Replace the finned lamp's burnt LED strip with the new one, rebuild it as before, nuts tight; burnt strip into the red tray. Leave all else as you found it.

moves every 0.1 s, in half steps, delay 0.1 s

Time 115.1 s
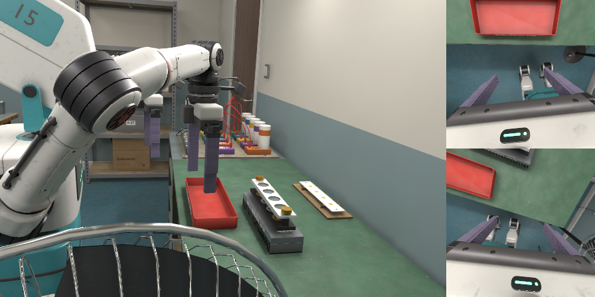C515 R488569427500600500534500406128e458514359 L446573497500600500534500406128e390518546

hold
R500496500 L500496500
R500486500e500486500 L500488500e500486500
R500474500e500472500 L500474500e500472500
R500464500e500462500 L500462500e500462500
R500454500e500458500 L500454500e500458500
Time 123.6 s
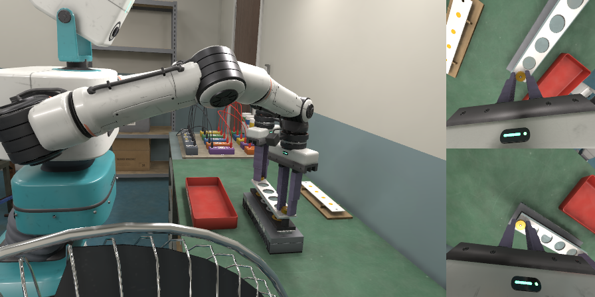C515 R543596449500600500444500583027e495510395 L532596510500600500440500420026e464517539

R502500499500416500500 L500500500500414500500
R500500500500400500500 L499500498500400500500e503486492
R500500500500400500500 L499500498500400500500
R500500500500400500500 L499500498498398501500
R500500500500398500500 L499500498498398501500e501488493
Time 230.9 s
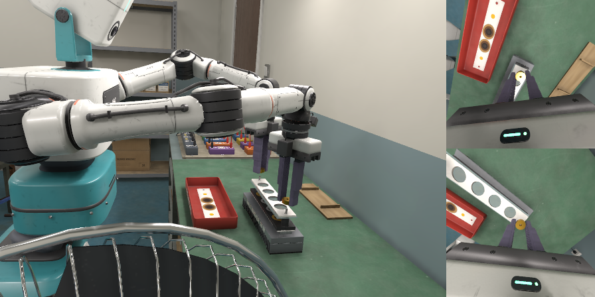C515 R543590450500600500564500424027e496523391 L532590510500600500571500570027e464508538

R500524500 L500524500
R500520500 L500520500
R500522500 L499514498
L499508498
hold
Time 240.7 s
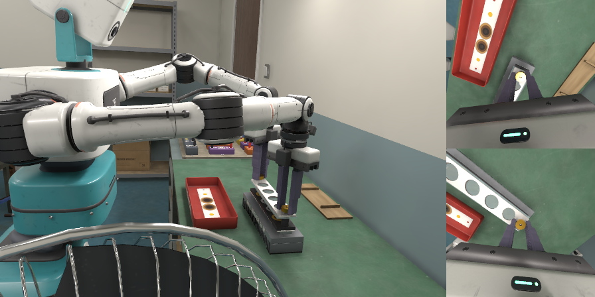C515 R543595450500600500564500423026e496526391 L532595510500600500571500570026e465511539

R496500502501608502500 L497500499500608500500
R498500501501608502500 L497500499500610500500e499512507
R498500501500610500500e499492503 L497500499500610500500
R498500501500610500500 L496500497500610500500
R498500501500608500500 L496500497500610500500
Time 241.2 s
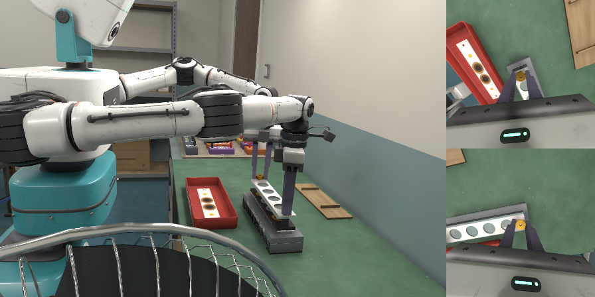C515 R543595450500600500475500403026e496525391 L532595510500600500599500483026e465514541

R498500501500608500500 L496500497498610501500e500510504
R498500501500608500500 L495500498499610503500
R498500501500610500500 L495500498501612502500
R498500501500610500500e498488501 L495500498501612502500e499512503
R497500499500608500500 L496500500501610502500
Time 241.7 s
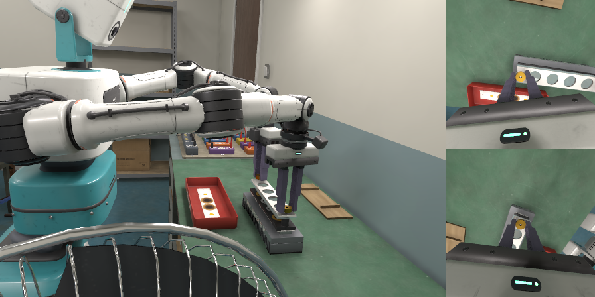C515 R543595450500600500404500472026e496524391 L532596510501600500536500407026e465517542

R497500499500608500500 L494500501501610502500e499506503
R496500500500608500500 L494500501501610502500
R496500500500608500500 L494500501501610502500
R496500500500610500500 L494500501501610502500e499508503
R496500500500610500500 L495500503501610502500
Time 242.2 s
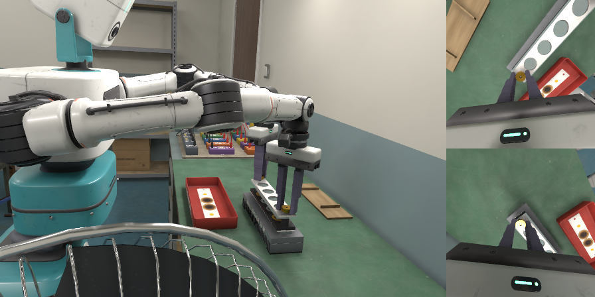C515 R544596450500600500426500567026e496521392 L532596510501600500439500421026e465520543

R496500500501608502500 L495500503503610501500e502502499
R496500500501608502500 L495500503502610499500
R496500500501608502500 L496500502500610500500
R496500502501608502500 L496500502500608500500e501506502
R496500502500608500500 L497500504500608500500
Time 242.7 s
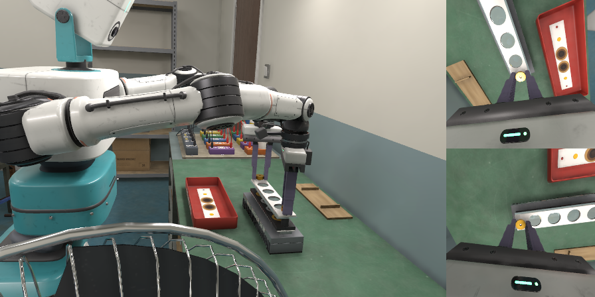C515 R544596450500600500519500598026e495519392 L532596509500600500401500512026e465522543

R496500502500610500500 L497502504500610500500
R495500503501610502500 L497502504502610499500e501506502
R496500502501608502500 L499502503502608499500
R496500502501608502500e495486507 L498502501500608500500e500502500
R496500502501608502500 L498502501500608500500
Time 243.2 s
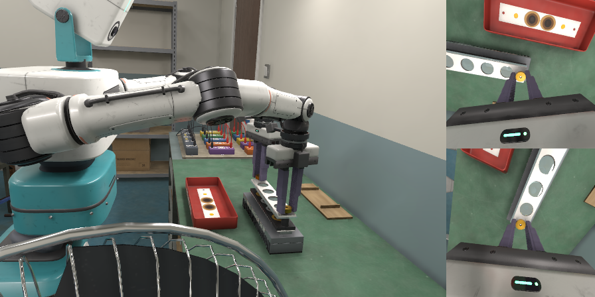C515 R543596449500600500594500534026e495517393 L532596510500600500459500591026e465524544

R496500502500602500510 L498502501500602500510
R496500502500564500509 L498502501500564500509
L498502501500522500500
R496500502501502502500
hold
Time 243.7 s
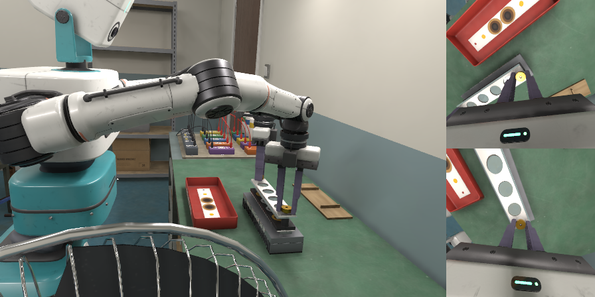C515 R543596450501600500594499466026e494515394 L532596510500600500527500596026e465525544

hold
R502500499500492500500 L502498499500492500500
R502500499500454500500 L502498499500454500500e503492496
R500500500500414500500 L502498499500414500500
R500500500500396500500 L500500500500396500500
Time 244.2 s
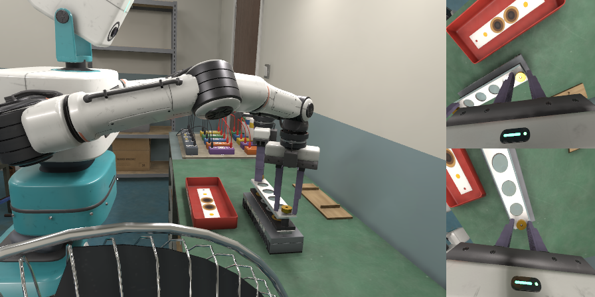C515 R543596450500600500598500480035e494515394 L532596510500600500512500599035e465524544

R500500500500392500500 L500502500500392500500e499490498
R500500500502390499500 L500500500500390500500
R500500500502390499500 L500498500500390500500
R500500500500392500500 L500500500500392500500
R501500502500392500500 L500500500500392500500e501492497
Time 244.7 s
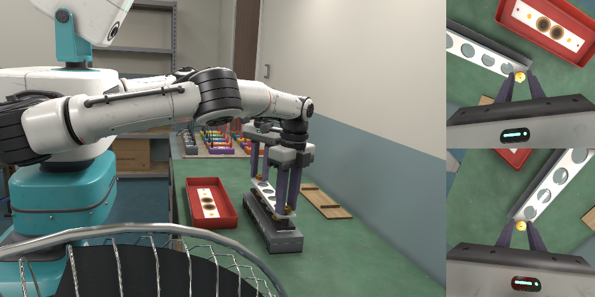C515 R543596450500600500569500573035e495518393 L532596510500600500422500563035e465523544

R500500500500392500500 L500500500500392500500
R502500499500392500500 L500500500500392500500e501492497
R502500499502390499500 L498500501500390500500
R500502500502390499500 L500500500500390500500e499492498
R500500500500392500500 L500500500498392501500
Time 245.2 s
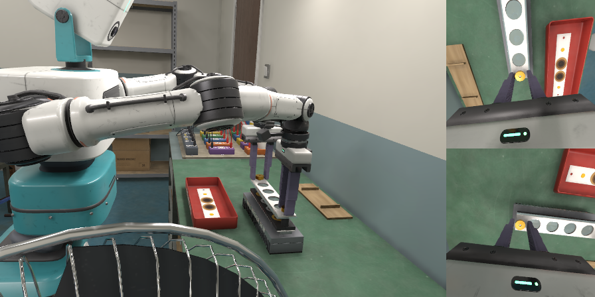C515 R543596450500600500473500596035e495521392 L532596510500600500406501466035e465521543

R498500501500392500500 L500500500498392501500e502486495
R501500502500392500500 L500500500500392500500
R500500500500392500500 L499498498500392500500
R500500500502390499500 L500500500500392500500
R500500500502390499500 L501500502500390500500e502490495
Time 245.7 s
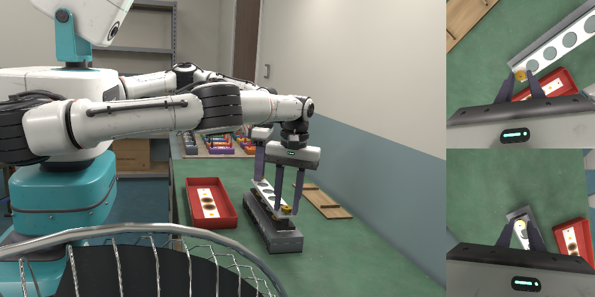C515 R543596450500600500404500528035e496523392 L532596510500600500480500402035e465519543

R500500500500392500500 L500500500500390500500
R500500500500392500500 L499500498500392500500
R500500500500392500500 L500500500498392501500e502488495
R500500500500392500500 L500500500498392501500
R499500498500392500500 L500500500500392500500
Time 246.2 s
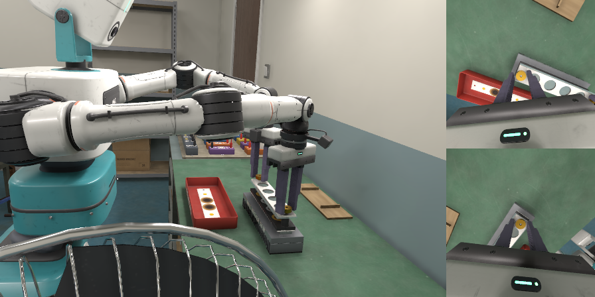C515 R543596450500600500427500432035e496524391 L532596510500600500574500433035e465516542

R500502500500390500500 L500502500500390500500e501488493
R500500500500390500500e498496501 L500500500500390500500
R500500500500392500500 L500498500500392500500
R500498500499392498500 L500500500500392500500
R500502500500398500500 L500500500500398500500e501486493
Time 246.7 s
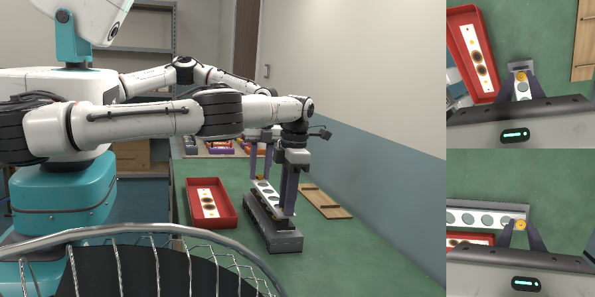C515 R543595450500600500521500402035e496525391 L532596510500600500596500529035e465513540

R500500500500436500500 L500500500500438500500
R500500500 L500498500500478500500
hold
R500500500500500500487 L500500500500500500487
R500500500
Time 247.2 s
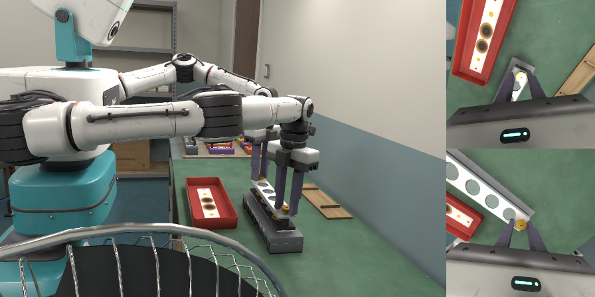C515 R543596450500600500564500424035e496525391 L532596510500600500571500571035e465511539

hold
hold
hold
hold
R499500503500500500495 L499500498500502500495
hold
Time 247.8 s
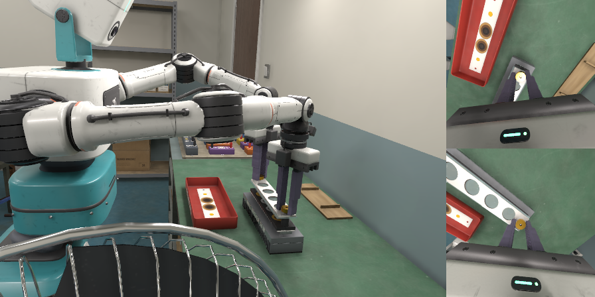C515 R543596449500600500565500424026e496525391 L532596510500600500571500570027e465511539

L499500498500500500500
hold
hold
R499500503500546500500 L499500498500546500500
R499500503500592500500 L499502498500592500500
R499500503502608499500 L499502498500608500500e499514507
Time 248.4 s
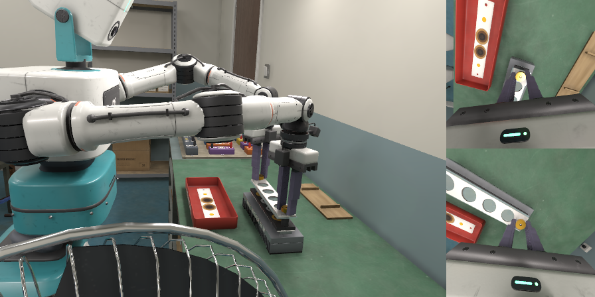C515 R543596450500600500545500411026e496525391 L532596510500600500585500552026e465512540

R499500503500610500500 L497502499500610500500
R499500503500610500500 L497502499500610500500e499512507
R498500501500608500500 L496502497498610501500
R498500501500608500500 L496502497498610501500e500508504
R498500501500610500500 L496502497501610502500
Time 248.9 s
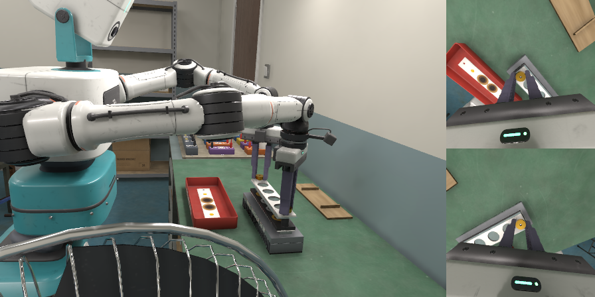C515 R543596450500600500447500415026e496524391 L532596510501600500589500454026e465515541

R498500501500608500500 L495502498501610502500
R498500501500608500500 L495502498499612503500e501510502
R497500499500610500500 L495502498499612503500
R497500499500610500500 L496502500501610502500
R497500499500608500500 L494502501501610502500e498512505
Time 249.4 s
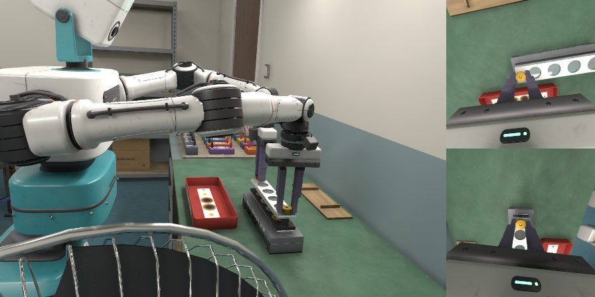C515 R543596450500600500400500502026e496523392 L532596510501600500506500400026e465518542

R497500499500608500500 L494502501501610502500
R496500500500608500500 L494502501501610502500e499506503
R496500500498608501500 L494502501501610502500
R496500500498608501500e496490505 L495502503501610502500
R496500500500610500500 L495502503501610502500e498504501
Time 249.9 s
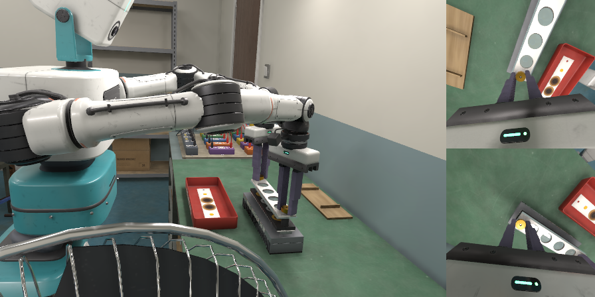C515 R544596450500600500450500587026e496522392 L532596509500600500418500443026e465520543

R496500500500610500500 L495502503500610500500
R494500501501608502500 L496502502500610500500
R494500501501608502500 L497502504502610499500e501506502
R495500503501608502500 L497502504502610499500
R495500503501608502500 L497502504500610500500
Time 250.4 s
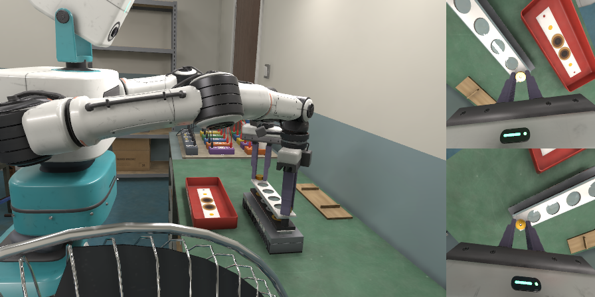C515 R544596450501600500548500587026e495519392 L532596509500600500409500541026e465522543

R495500503501608502500e497486506 L497502504500610500500e501504502
R495500503501608502500 L499502503500608500500
R495500503501610502500 L499502503500608500500
R496500505501610502500 L498502501500608500500e500502500
R496500505501600502510 L498502501500602500510
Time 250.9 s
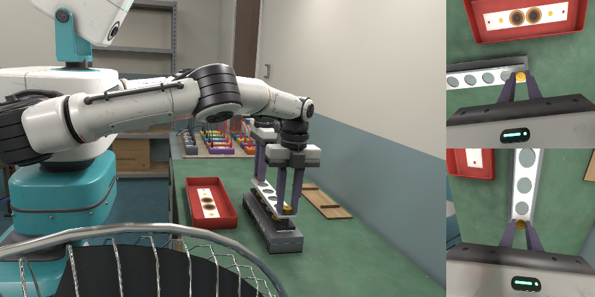C515 R543596449500600500600500503026e494516394 L532596510500600500488500599026e465524544

R497500504501562502509 L498502501500564500509
R497500504501522502500 L500502500500522500500
hold
R500500500500500500500 L500500500
hold
